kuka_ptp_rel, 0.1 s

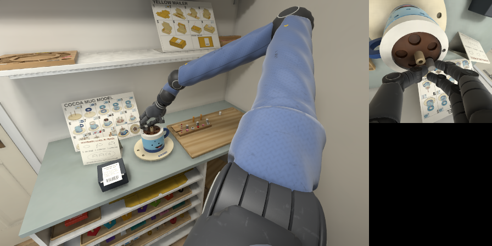R joints 1 115 -21 118 -28 -1 58, 682 -644 166, 59 6 -81, 37 87 34, 3, tips 0 -16 176, 15 18 178, -15 2 174. Torso joints 726. Base. Head -60 32. Camera 99 -87 664, 43 -73 -53, -86 -51 0

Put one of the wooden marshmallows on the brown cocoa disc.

PTP_REL {A1 -0.34, A2 0.07, A3 0.32, A4 0.06, A5 -0.20, A6 -0.25, A7 0.00}
GRIP(0.5)
